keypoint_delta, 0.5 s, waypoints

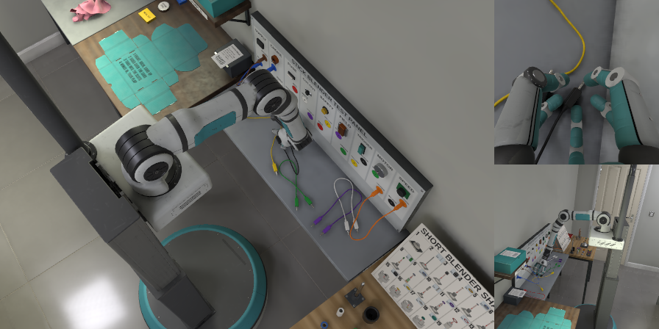R 41 1665 989, -14 80 58, 98 19 -3, 43, tips 0 -29 147, 28 -10 146, 17 24 147, -17 23 146, -28 -9 146. Base. Camera 1692, -6 89 45, 100 7 0

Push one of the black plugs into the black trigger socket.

R500504501518503499483497500t500511500i489503500m493491500r502496501l506502500 B500500500
